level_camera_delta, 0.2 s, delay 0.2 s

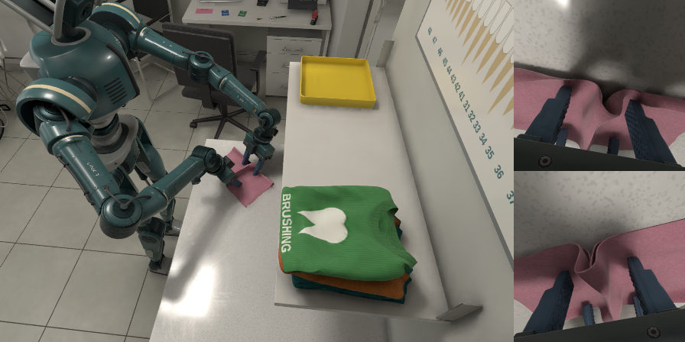R -86 886 667, 35 89 28, -63 0 78, 57. L -24 886 720, -32 92 -25, 63 0 -78, 56. Base. Camera 1813, 0 78 62, 100 0 0

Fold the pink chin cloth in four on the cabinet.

R500503499500500501497 L500502500500500500500 B500500500
